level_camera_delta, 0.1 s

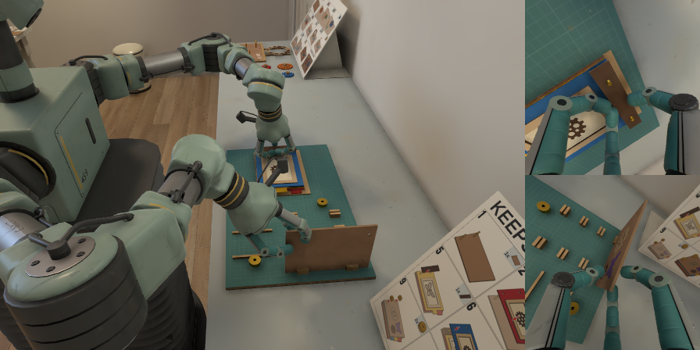R 46 514 467, 65 76 5, 7 0 -100, 27, tips 0 -22 147, 18 11 146, -18 11 147. L 25 594 857, 11 96 25, -10 -24 97, 15, tips 0 31 133, 10 -5 130, -4 -3 130. Base. Camera 626, -1 62 79, 100 2 0

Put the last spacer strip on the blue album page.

R500500500500500500501t500500499i501500500m500500500 L500502500500500500498t500498499i501499500m501502499 B500500500
